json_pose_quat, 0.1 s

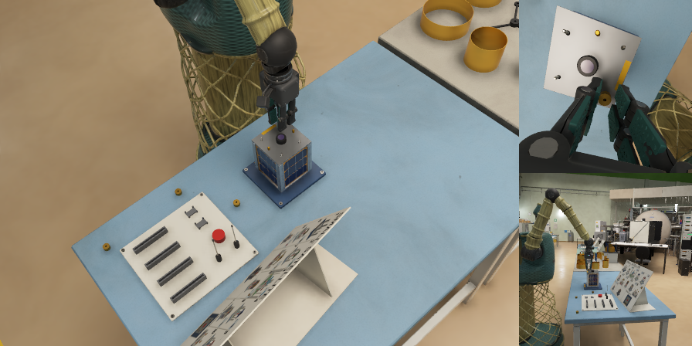R 577 -166 1053, 0 0 -100, -98 -21 0, 21. Base. Camera 1339 -562 2056, -53 22 -82, 49 87 -8
{"arm": {"position": [0.577, -0.166, 1.053], "rotation": [0.001, -0.778, 0.628, -0.002], "gripper": 0.021}, "base": [0.000, 0.000, 0.000]}

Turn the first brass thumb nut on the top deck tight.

{"arm": {"position": [0.577, -0.164, 1.054], "rotation": [0.001, -0.912, 0.410, -0.002]}}
